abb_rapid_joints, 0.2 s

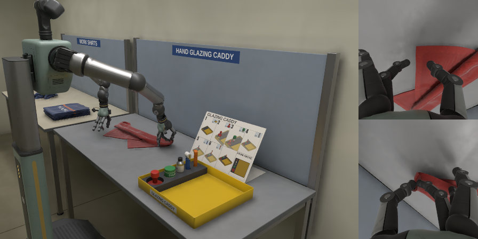R joints 70 41 -102 73 -40 -17 -33, 659 -299 63, 38 2 -92, -80 51 -32, 0, tips 0 -14 144, 23 78 145, 0 3 146, -23 78 145. L joints 76 33 -113 103 -63 -18 7, 432 153 71, 0 0 -100, 88 48 0, 36, tips 0 28 145, 23 -101 131, 0 -26 147, -23 -102 129. Torso joints 900. Base. Camera -455 -1751 772, 61 74 -30, 77 -63 1
T_ROB_R: MoveAbsJ [69.5,41.4,-102.0,73.0,-40.2,-17.2,-32.9], vmax, fine, tool0;
T_ROB_R: g_MoveTo 0.0;
T_ROB_R: Set_thumb [0.0,-13.5,143.8];
T_ROB_R: Set_index [23.0,77.6,145.0];
T_ROB_R: Set_middle [0.0,2.8,146.0];
T_ROB_R: Set_ring [-23.0,77.6,145.3];
T_ROB_L: MoveAbsJ [76.4,32.8,-112.7,103.2,-62.6,-17.7,6.7], vmax, fine, tool0;
T_ROB_L: g_MoveTo 35.9;
T_ROB_L: Set_thumb [0.0,27.8,144.9];
T_ROB_L: Set_index [23.0,-100.6,131.0];
T_ROB_L: Set_middle [0.0,-25.8,146.6];
T_ROB_L: Set_ring [-23.0,-102.4,129.0];
Set_torso [900.4];
Set_base [0.0,0.0,0.0];

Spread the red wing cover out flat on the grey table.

T_ROB_R: Set_thumb [0.0,11.2,130.5];
T_ROB_R: Set_index [23.0,78.4,145.0];
T_ROB_R: Set_middle [0.0,-32.8,118.5];
T_ROB_R: Set_ring [-23.0,77.9,145.1];
T_ROB_L: MoveAbsJ [74.6,32.6,-112.6,100.0,-61.0,-17.9,7.1], vmax, fine, tool0;
T_ROB_L: g_MoveTo 36.0;
T_ROB_L: Set_thumb [0.0,27.5,144.8];
T_ROB_L: Set_index [23.0,-102.9,128.7];
T_ROB_L: Set_middle [0.0,-25.9,146.6];
T_ROB_L: Set_ring [-23.0,-102.1,129.6];
Set_base [0.1,-0.2,0.0];
